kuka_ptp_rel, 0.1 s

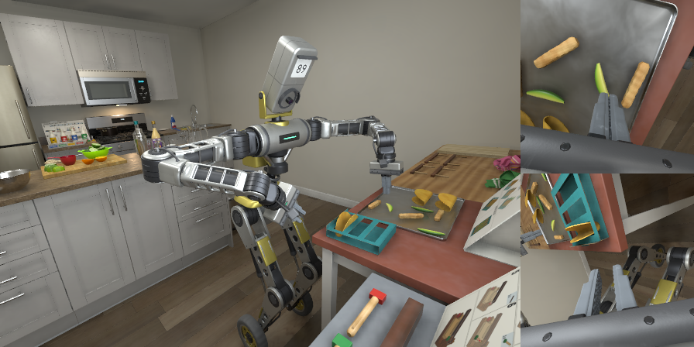R joints 90 86 -101 122 -51 55 -159, 334 -207 118, 2 74 -67, -2 -67 -74, 17. L joints 87 62 -91 118 -98 84 -29, 405 248 81, 10 1 -99, -99 -7 -10, 0. Torso joints 379. Base. Camera 785 -723 468, -74 61 -29, 65 76 -6

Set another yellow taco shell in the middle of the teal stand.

L: PTP_REL {A1 -1.26, A2 5.25, A3 -0.03, A4 1.91, A5 -4.48, A6 -4.25, A7 -2.38}
L: GRIP(5.2)
